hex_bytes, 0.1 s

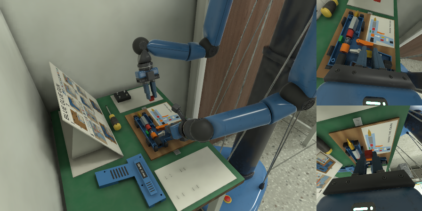R -36 543 756, 18 92 -36, 89 1 46, 21. L 46 604 610, -40 62 68, 87 1 50, 19. Base. Camera 1432, -1 62 78, 100 1 0

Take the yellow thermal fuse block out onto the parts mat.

800800800800800800E2583B7FC7C18017E0801E7B800800800
